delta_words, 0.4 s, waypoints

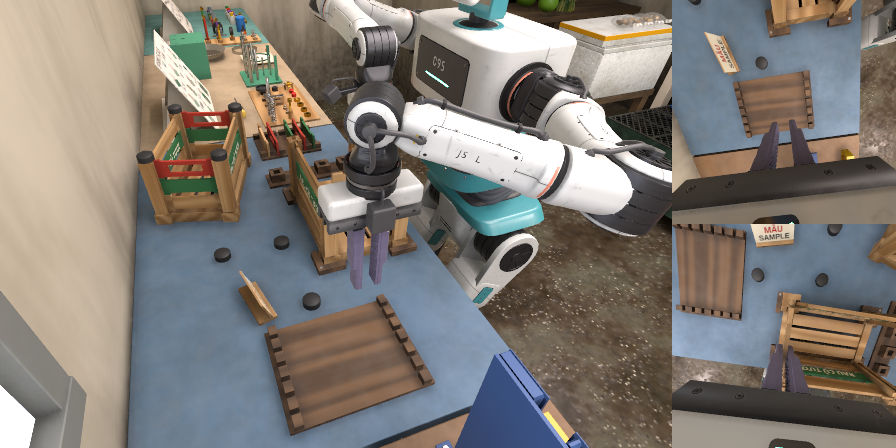R 62 459 703, 0 100 0, -34 0 94, 6. L 42 453 424, 0 100 -1, 94 0 33, 20. Base. Camera 667, 0 64 77, 100 1 0

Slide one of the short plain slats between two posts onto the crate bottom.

R down 106 tipaway 0 close 5 L right 0 B500500500
